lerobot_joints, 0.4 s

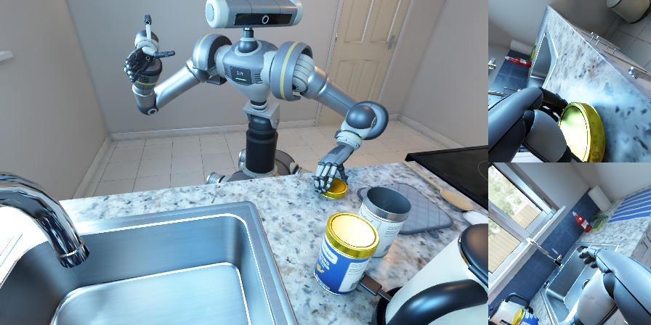R joints 67 36 -8 138 -114 74 -70, 550 -74 1202, 8 99 -12, 98 -10 -17, 81, tips 13 -31 89, 18 110 89, 3 110 91, -11 111 88, -26 105 71. L joints -22 46 58 135 72 -66 -38, 438 439 927, 28 32 -91, -81 59 -4, 78, tips 13 9 103, 18 -81 106, 3 -81 105, -10 -78 102, -23 -79 90. Torso joints 170. Camera 1014 513 1343, -71 -44 -55, -54 84 2
{"right_j1.pos": 67.0, "right_j2.pos": 36.0, "right_j3.pos": -8.1, "right_j4.pos": 138.1, "right_j5.pos": -113.6, "right_j6.pos": 74.0, "right_j7.pos": -70.2, "right_grip.pos": 100, "right_thumb_x.pos": 13.1, "right_thumb_y.pos": -30.9, "right_thumb_z.pos": 88.6, "right_index_x.pos": 17.6, "right_index_y.pos": 110.4, "right_index_z.pos": 89.2, "right_middle_x.pos": 3.2, "right_middle_y.pos": 110.4, "right_middle_z.pos": 90.8, "right_ring_x.pos": -10.7, "right_ring_y.pos": 110.9, "right_ring_z.pos": 87.9, "right_little_x.pos": -25.7, "right_little_y.pos": 104.6, "right_little_z.pos": 70.6, "left_j1.pos": -22.1, "left_j2.pos": 46.1, "left_j3.pos": 57.7, "left_j4.pos": 135.2, "left_j5.pos": 72.0, "left_j6.pos": -66.3, "left_j7.pos": -38.1, "left_grip.pos": 97, "left_thumb_x.pos": 12.6, "left_thumb_y.pos": 9.4, "left_thumb_z.pos": 102.8, "left_index_x.pos": 17.6, "left_index_y.pos": -81.3, "left_index_z.pos": 105.9, "left_middle_x.pos": 3.0, "left_middle_y.pos": -81.0, "left_middle_z.pos": 105.2, "left_ring_x.pos": -10.3, "left_ring_y.pos": -78.2, "left_ring_z.pos": 101.8, "left_little_x.pos": -23.0, "left_little_y.pos": -78.7, "left_little_z.pos": 90.4, "t1.pos": 169.9}

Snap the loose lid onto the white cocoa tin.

{"right_j1.pos": 66.9, "right_j2.pos": 36.0, "right_j3.pos": -8.1, "right_j4.pos": 138.1, "right_j5.pos": -113.6, "right_j6.pos": 74.0, "right_j7.pos": -70.2, "right_grip.pos": 100, "right_thumb_x.pos": 12.4, "right_thumb_y.pos": -30.9, "right_thumb_z.pos": 88.7, "right_index_x.pos": 17.6, "right_index_y.pos": 110.3, "right_index_z.pos": 89.3, "right_middle_x.pos": 3.2, "right_middle_y.pos": 110.4, "right_middle_z.pos": 90.7, "right_ring_x.pos": -10.6, "right_ring_y.pos": 110.9, "right_ring_z.pos": 88.1, "right_little_x.pos": -25.5, "right_little_y.pos": 104.8, "right_little_z.pos": 69.4, "left_j1.pos": -19.7, "left_j2.pos": 52.2, "left_j3.pos": 66.8, "left_j4.pos": 134.1, "left_j5.pos": 79.3, "left_j6.pos": -72.8, "left_j7.pos": -35.9, "left_grip.pos": 78, "left_thumb_x.pos": 14.6, "left_thumb_y.pos": -36.2, "left_thumb_z.pos": 100.5, "left_index_x.pos": 16.7, "left_index_y.pos": -52.9, "left_index_z.pos": 104.9, "left_middle_x.pos": 3.7, "left_middle_y.pos": -63.9, "left_middle_z.pos": 104.1, "left_ring_x.pos": -10.3, "left_ring_y.pos": -77.1, "left_ring_z.pos": 101.8, "left_little_x.pos": -23.2, "left_little_y.pos": -78.1, "left_little_z.pos": 90.9, "t1.pos": 169.9}
